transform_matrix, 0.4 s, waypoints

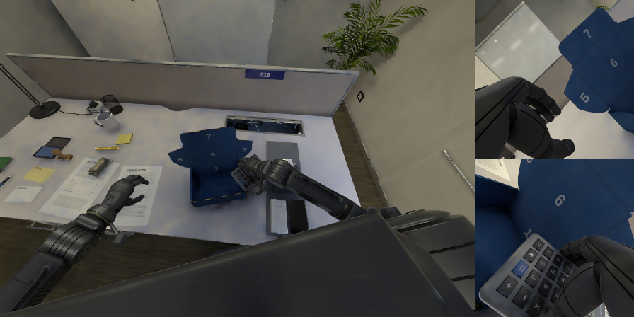R 420 -133 865, 13 4 -99, 87 47 13, 81, tips 13 -15 101, 18 95 102, 3 93 103, -11 93 101, -24 86 87. L 395 243 961, 47 -24 -85, -76 39 -53, 33, tips 13 -16 105, 17 -62 105, 4 -62 105, -10 -63 102, -23 -64 91. Base. Camera 120 -16 1459, 54 -13 -83, -23 -97 0
right matrix: -0.468 0.874 0.131 0.420 0.883 0.468 0.036 -0.133 -0.029 0.133 -0.991 0.865; gripper: 0.081; thumb: 0.013 -0.015 0.101; index: 0.018 0.095 0.102; middle: 0.003 0.093 0.103; ring: -0.011 0.093 0.101; little: -0.024 0.086 0.087
left matrix: -0.456 -0.755 0.471 0.395 -0.890 0.388 -0.240 0.243 -0.002 -0.528 -0.849 0.961; gripper: 0.033; thumb: 0.013 -0.016 0.105; index: 0.017 -0.062 0.105; middle: 0.004 -0.062 0.105; ring: -0.010 -0.063 0.102; little: -0.023 -0.064 0.091
base: 0.000 0.000 0.000

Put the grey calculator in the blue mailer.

right matrix: -0.159 0.968 0.193 0.434 0.987 0.159 0.019 -0.023 -0.013 0.193 -0.981 0.863; thumb: 0.010 0.009 0.105; index: 0.017 0.074 0.107; middle: 0.004 0.085 0.104; ring: -0.010 0.086 0.103; little: -0.024 0.086 0.086
left matrix: -0.456 -0.755 0.471 0.395 -0.890 0.388 -0.240 0.244 -0.002 -0.529 -0.849 0.961; thumb: 0.013 -0.016 0.104; ring: -0.010 -0.062 0.102
